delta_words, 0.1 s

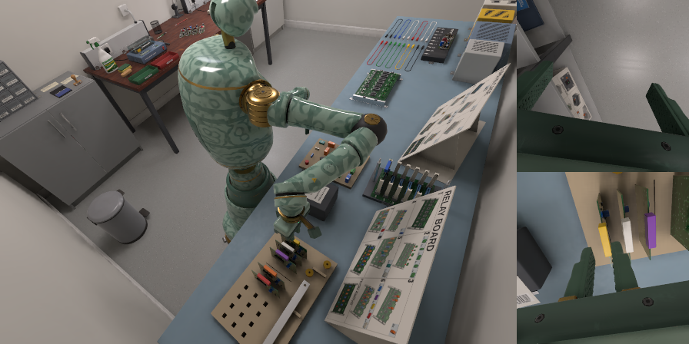R -3 732 350, 0 100 0, -63 -1 -78, 21. L 95 990 1121, 0 100 0, -43 0 90, 110. Base. Camera 1697, -12 77 63, 99 15 0

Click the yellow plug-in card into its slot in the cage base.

R left 3 down 8 near 2 cw 1 tipleft 1 L right 0 B500500500
